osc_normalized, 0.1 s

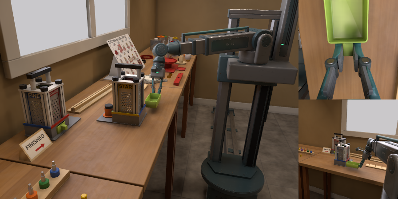R 373 -495 56, 34 2 -94, 2 -100 -1, 15. Base. Camera 1564 -240 508, -90 -22 -37, -24 97 2

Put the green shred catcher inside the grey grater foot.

[0.026, -0.107, -0.011, 0.000, 0.000, 0.000, 0.83, 0.000, 0.000, 0.000]
